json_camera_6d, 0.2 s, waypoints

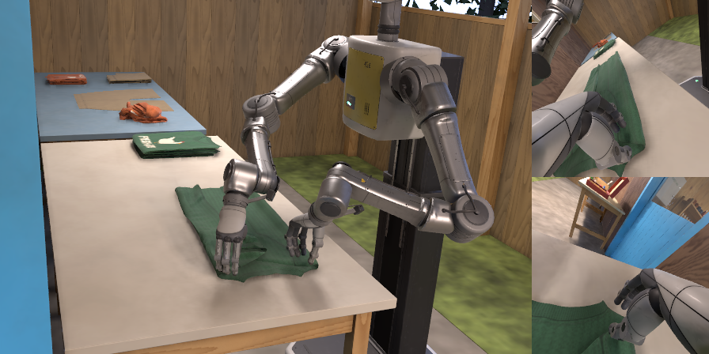R -81 223 1567, -6 95 30, -17 29 -94, 33, tips 14 26 134, 25 75 136, 6 75 136, -11 76 131. L 107 206 1636, -7 94 34, 50 32 -80, 33, tips 15 -26 134, 25 -75 135, 7 -75 135, -11 -76 132. Base. Camera 749, 5 -95 -32
{"right": {"position": [-0.081, 0.223, 1.567], "rotation": [0.984, 0.104, -0.143, -0.167, 0.286, -0.944], "gripper": 0.033, "thumb": [0.014, 0.026, 0.134], "index": [0.025, 0.075, 0.136], "middle": [0.006, 0.075, 0.136], "ring": [-0.011, 0.076, 0.131]}, "left": {"position": [0.107, 0.206, 1.636], "rotation": [0.861, -0.117, 0.495, 0.504, 0.324, -0.801], "gripper": 0.033, "thumb": [0.015, -0.026, 0.134], "index": [0.025, -0.075, 0.135], "middle": [0.007, -0.075, 0.135], "ring": [-0.011, -0.076, 0.132]}, "base": [0.000, 0.000, 0.000]}

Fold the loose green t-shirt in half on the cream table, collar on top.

{"right": {"position": [-0.081, 0.222, 1.571], "rotation": [0.984, 0.104, -0.143, -0.167, 0.286, -0.944], "gripper": 0.033, "thumb": [0.015, 0.025, 0.134], "index": [0.025, 0.075, 0.136], "middle": [0.006, 0.075, 0.136], "ring": [-0.011, 0.076, 0.131]}, "left": {"position": [0.105, 0.207, 1.638], "rotation": [0.857, -0.115, 0.503, 0.511, 0.323, -0.797], "gripper": 0.033, "thumb": [0.015, -0.026, 0.134], "index": [0.025, -0.075, 0.135], "middle": [0.007, -0.075, 0.135], "ring": [-0.011, -0.076, 0.132]}, "base": [0.000, 0.000, 0.001]}
